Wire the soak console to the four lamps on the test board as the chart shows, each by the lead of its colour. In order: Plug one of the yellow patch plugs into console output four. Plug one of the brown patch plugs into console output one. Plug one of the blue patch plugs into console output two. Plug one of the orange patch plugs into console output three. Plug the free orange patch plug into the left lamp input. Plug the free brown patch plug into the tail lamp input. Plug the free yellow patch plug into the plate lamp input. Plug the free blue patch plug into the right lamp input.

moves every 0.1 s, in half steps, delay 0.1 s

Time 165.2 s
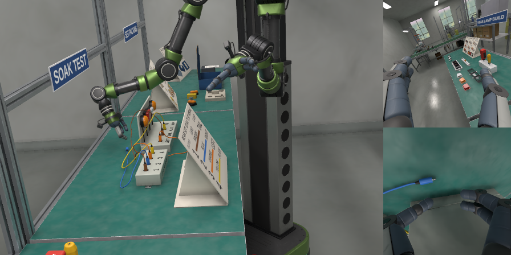C519 R406671742534587535475473593040t500470630i512528631m488527631e465598759 L524569561476507403413543524126t500575645i512426647m488426647e575607678

R493502460500432515500i500495500m500494500
R490502461501432513500t500502499i500498499m500498499
R490502463501432513500t500506497i500494498m500493498
R489504465501432513500t500502499i500499499m500499499
R489504469499432513500t500506498i500496499m500496499
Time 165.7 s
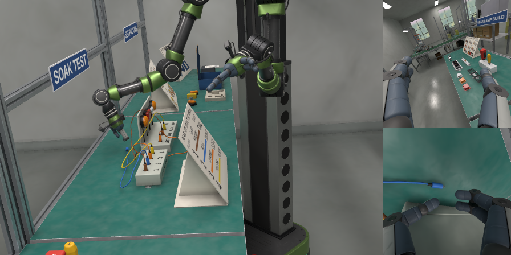C519 R404672735507589545440468573025t500479629i512521630m488521630e467598755 L524569561476507403413543524126t500575645i512426647m488426647e575607678

R489506474498432514500t500499502i500500501m500501501
R490506483498432514500
R495508491497432516500m500501501
R506508502497432518500
R516508513495432517500t500499500
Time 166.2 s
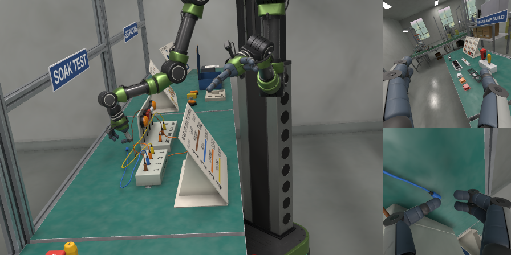C519 R400674729473588538414460532022t500480630i512520630m488519631e477602755 L524569561476507403413543524126t500575645i512426647m488426647e575607678

R526506526493436517500
R528504536492442514500
R528500538493452512500
R527498533494464508500
R529498523497474507500
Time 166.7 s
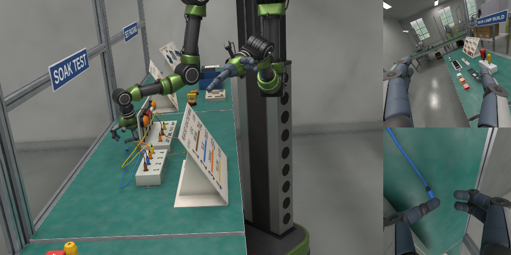C519 R402675733454587520412453500023t500479630i512520631m488519631e489606762 L524569561476507403413543524126t500575645i512426647m488426647e575607678

hold
hold
hold
R526498505
hold
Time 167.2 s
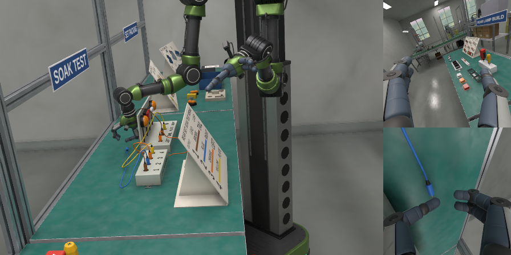C519 R403675736454587516411455493023t500479630i512520631m488519631e491606764 L523569561476507403413543524126t500575645i512426647m488426647e575607678

R529502503495494507500
R532512502496492494500
R536522502497492481500
R536528502497490475500
R534530501497492471500
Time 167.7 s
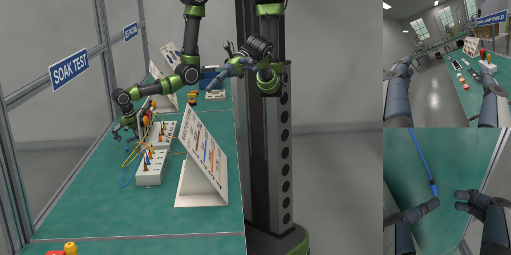C519 R405677736464592516407464492023t500479630i512520631m488519631e486605762 L524569561476507403413543524126t500575645i512426647m488426647e575607678

R528532501498492469500
R526538500498494462500
R519546501502494453500t500495500
R514544502502496455500
R513534501502498470500t500494501
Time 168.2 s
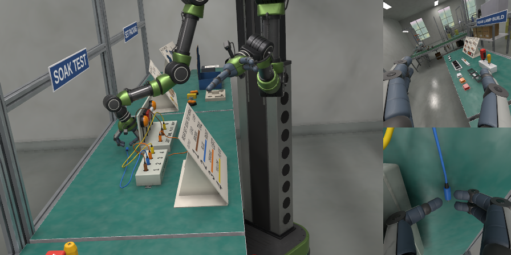C519 R409684736492599514401494488020t500482629i512520631m488519631e469599756 L524569561476507403413543524126t500575645i512426647m488426647e575607678

R509522499t500495501
R508512501
hold
hold
R508502501501500503500t500499500
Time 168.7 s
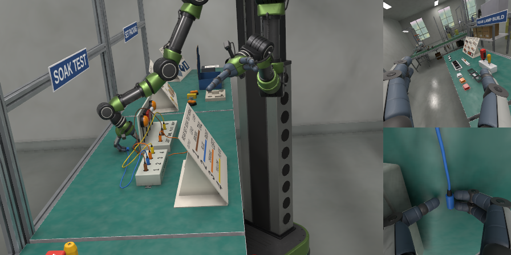C519 R410688735502599515401504488024t500478630i512520630m488519631e464596754 L524569561476507403413543524126t500575645i512426647m488426647e575607678

hold
R506502500
R502502496503502499500
R496500494507502494500t500499500
R496500494509504495500t500500499
R495500496506502496500t500501500
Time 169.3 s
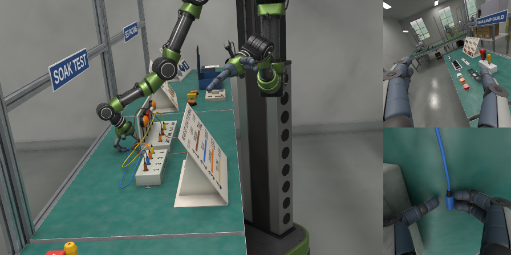C519 R409688735504599517401506488024t500477630i512519629m488519631e460594752 L524569561476507403413543524126t500575645i512426647m488426647e575607678

R499502497t500502500i500501502
Ri500502502
Ri500503503
Ri500504503
hold
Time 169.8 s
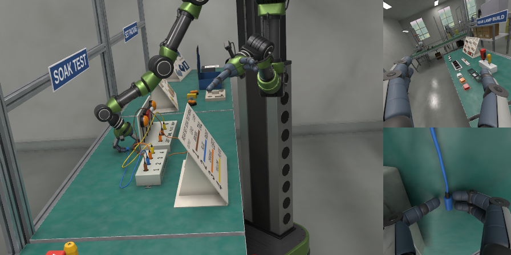C519 R409688735505598518401507488022t500479630i512517629m488519631e458593751 L524569561476507403413543524126t500575645i512426647m488426647e575607678

Ri500505504
Rt500505500i500498502m500495500
Ri500497502
Rt500505500i500497501m500495500
Rt500505500i500496501m500495500
Rt500505500i500496501m500495500
